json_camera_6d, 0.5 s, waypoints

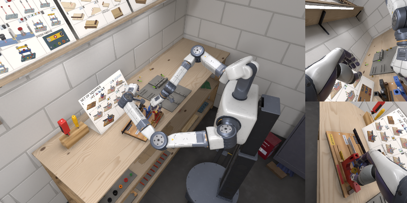R 25 75 1588, 1 72 70, -96 20 -19, 8, tips 15 30 124, 15 63 125, 6 43 74, -10 40 66, -22 39 59. L -110 -64 1484, 11 19 98, -16 97 -17, 18, tips 15 -31 124, 21 -64 125, 4 -63 125, -12 -64 122, -27 -66 110. Base. Camera 1253, -1 -72 -70
{"right": {"position": [0.025, 0.075, 1.588], "rotation": [0.278, 0.668, -0.691, -0.961, 0.204, -0.190], "gripper": 0.008, "thumb": [0.015, 0.030, 0.124], "index": [0.015, 0.063, 0.125], "middle": [0.006, 0.043, 0.074], "ring": [-0.010, 0.040, 0.066], "little": [-0.022, 0.039, 0.059]}, "left": {"position": [-0.110, -0.064, 1.484], "rotation": [0.981, 0.134, -0.140, -0.157, 0.973, -0.171], "gripper": 0.018, "thumb": [0.015, -0.031, 0.124], "index": [0.021, -0.064, 0.125], "middle": [0.004, -0.063, 0.125], "ring": [-0.012, -0.064, 0.122], "little": [-0.027, -0.066, 0.110]}, "base": [0.000, 0.000, 0.000]}

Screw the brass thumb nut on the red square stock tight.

{"right": {"position": [0.022, 0.074, 1.588], "rotation": [-0.721, 0.486, -0.494, -0.693, -0.499, 0.520], "gripper": 0.000, "thumb": [0.016, 0.039, 0.122], "index": [0.016, 0.056, 0.123], "middle": [0.006, 0.043, 0.069], "ring": [-0.010, 0.040, 0.061], "little": [-0.020, 0.039, 0.054]}, "left": {"position": [-0.110, -0.064, 1.484], "rotation": [0.981, 0.134, -0.140, -0.157, 0.973, -0.171], "gripper": 0.018, "thumb": [0.015, -0.031, 0.124], "index": [0.021, -0.064, 0.125], "middle": [0.004, -0.063, 0.125], "ring": [-0.012, -0.064, 0.122], "little": [-0.027, -0.066, 0.110]}, "base": [0.000, 0.000, 0.000]}
